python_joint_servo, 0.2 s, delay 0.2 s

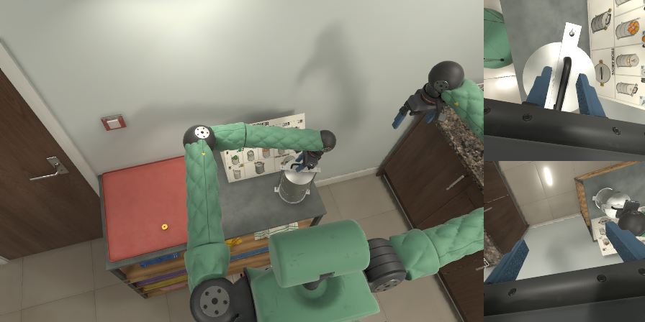R joints 169 82 -131 122 -62 116 -138, 474 -510 694, 0 0 -100, 0 100 0, 110. L joints 92 -1 -103 96 87 -97 -9, 614 -235 271, 10 33 -94, 96 -29 0, 36. Torso joints 877. Base. Camera -71 227 1611, 49 -14 -86, -23 -97 3
right.servo_j([2.950, 1.431, -2.295, 2.122, -1.080, 2.024, -2.403])
right.gripper.move(0.110)
left.servo_j([1.599, -0.025, -1.791, 1.679, 1.513, -1.687, -0.160])
left.gripper.move(0.036)
torso.move(0.877)
base.move(0.000, 0.000, 0.000)

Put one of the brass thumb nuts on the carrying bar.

left.servo_j([1.625, -0.008, -1.760, 1.700, 1.548, -1.713, -0.134])
